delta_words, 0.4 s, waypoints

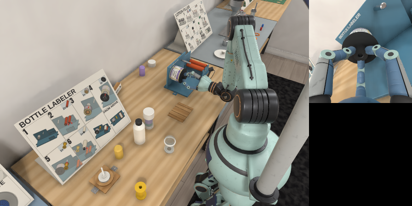R 186 759 1018, -83 0 56, 14 97 21, 24, tips 0 -20 145, 18 10 145, -17 11 145. Base. Camera 844, 1 69 73, 100 -1 0

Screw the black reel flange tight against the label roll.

R right 1 near 1 tipnear 38 tipleft 26 close 14t500522487i470484479m528482479 B500500500
